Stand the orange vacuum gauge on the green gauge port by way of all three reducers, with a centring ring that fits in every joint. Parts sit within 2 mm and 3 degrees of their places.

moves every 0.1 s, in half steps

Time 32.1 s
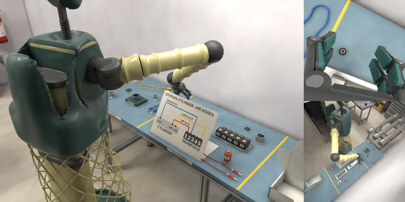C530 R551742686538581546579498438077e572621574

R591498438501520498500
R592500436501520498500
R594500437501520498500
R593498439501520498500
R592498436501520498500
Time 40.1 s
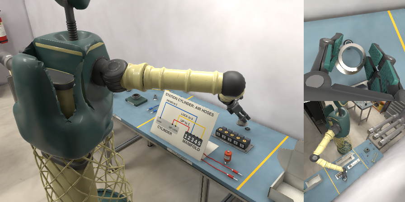C530 R638743615563576516525500403054e572628512

R420472583499480502500
R421474581499480502500
R421474581499480502500e505496525
R418478576500480500500e505498525
R417482574502480501500
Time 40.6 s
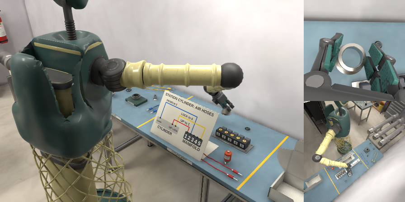C530 R616736637559576527542500409054e574625522

R416486571501480503500
R417488569499480502500
R415490567500480500500
R415494562502480501500
R414498560501480503500
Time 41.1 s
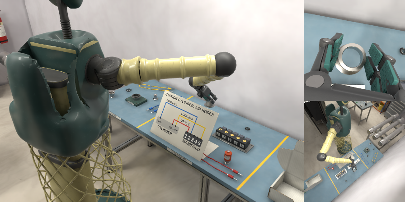C530 R590732656553576537558500419054e575621535

R415500556501482503500
R416502554501482503500
R411504555502480501500
R403498560500480500500
R398494562500480500500
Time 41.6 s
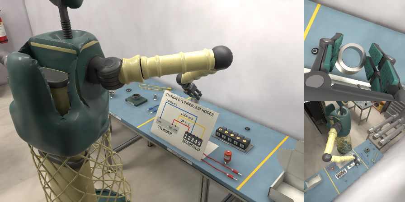C530 R567733672545577546572500430054e575619552

R393494563500480500500
R394498561500480500500
R400500557500480500500
R402500551500480500500
R403502547501480503500
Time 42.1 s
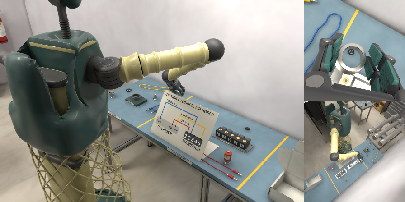C530 R539733687536577553583500444054e572618574

R399502548501480503500
R393502548500480500500
R391504547500480500500
R393506541500480500500
R394506538500480500500
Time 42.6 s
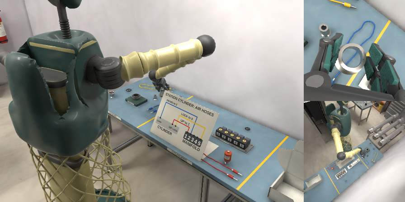C530 R511735699525577559592500461054e566619595

R393508535500480500500
R391508534500480500500
R390508532502480501500
R388508531502482501500
R391510530500482500500
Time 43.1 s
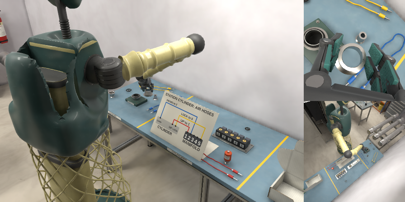C530 R484737707516576563597500476054e555623615

R393510531499480502500
R395512531499480502500
R406514529500482500500
R433520524500488500500e458516549
R465522519502494501500e474518529
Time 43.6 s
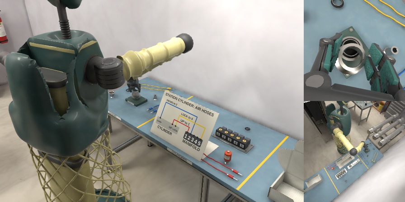C530 R458743716505577564600500491054e542627633

R488514508
hold
hold
hold
hold
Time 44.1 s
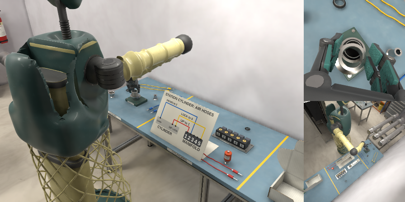C530 R457744716505577564600501492054e541629634

hold
R502498501
R504498500
hold
hold
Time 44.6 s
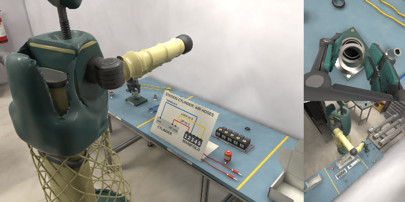C530 R458744716505577564600501492054e541629634

hold
R501502515
R503508531498498499500
R502510535
R502508529
R503506516
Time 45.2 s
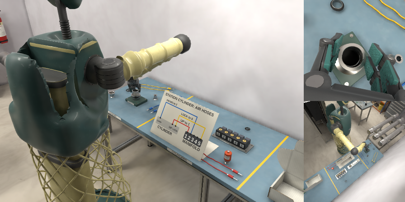C530 R459746723504577563600500493054e538629636

R502506507
R499508502
R498508499
R498504499
hold
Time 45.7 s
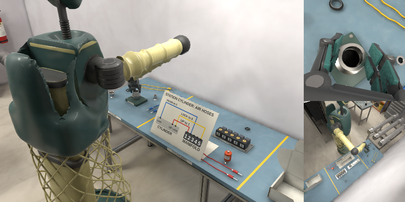C530 R459748724504577564600500493054e538631637

hold
R500500500500500500517
hold
hold
hold
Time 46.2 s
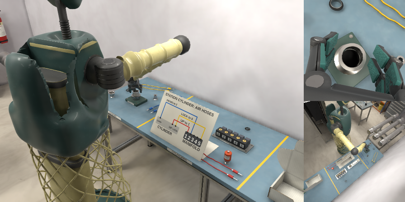C530 R459748724504577564600500493071e538631637

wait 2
R498480495
R495464496
R484470526500498500500
R473490562500496500500
R466508586500494500500
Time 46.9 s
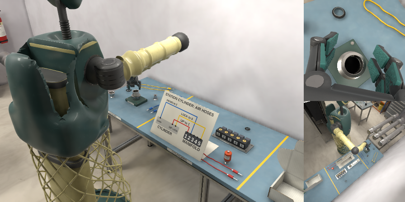C530 R456743730503577564600500494071e535627640

R466520592501494498500
R467524588501496498500
R467522588500496500500
R467524588502494501500
R467526588502494501500
